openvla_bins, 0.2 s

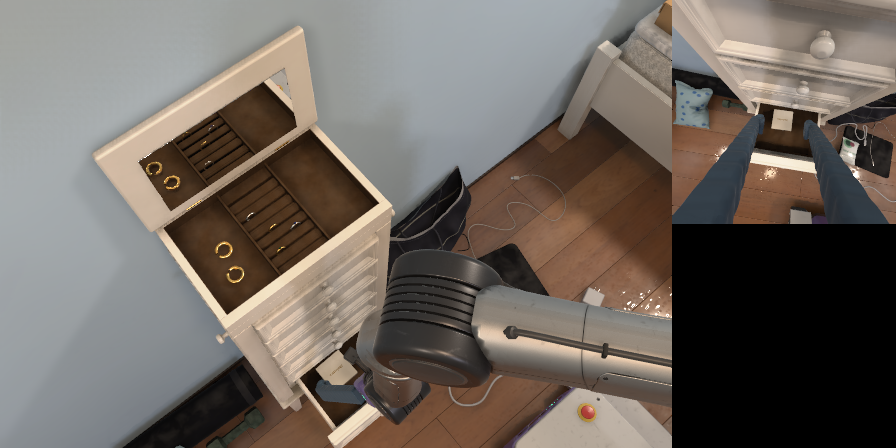R 27 344 1436, -19 16 97, 75 -61 24, 106. Camera 1912, -5 -43 -90

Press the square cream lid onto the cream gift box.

131 125 116 127 129 129 148
